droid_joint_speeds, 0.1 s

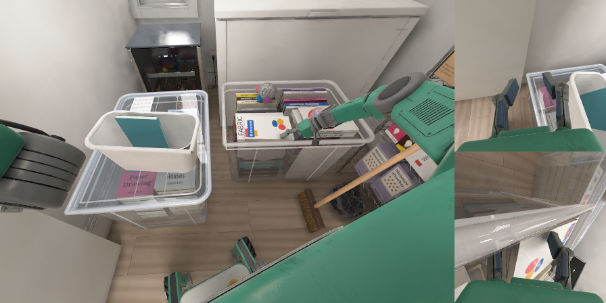R joints 71 50 39 44 17 -55 -39, 522 -539 439, 30 61 -73, 32 65 68, 66. L joints 145 -4 31 136 -95 -67 9, 412 262 788, 52 63 -58, 86 -39 34, 46. Torso joints 94. Base. Camera 111 -34 1090, 56 -25 -79, -41 -91 0

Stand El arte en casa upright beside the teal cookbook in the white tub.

[-0.02, -0.01, 0.01, -0.03, 0.01, -0.02, 0.00, 0.77, 0.00, 0.00, 0.00, -0.01, 0.01, 0.00, -0.01, 0.60, 0.000, 0.000, 0.000, 0.00]
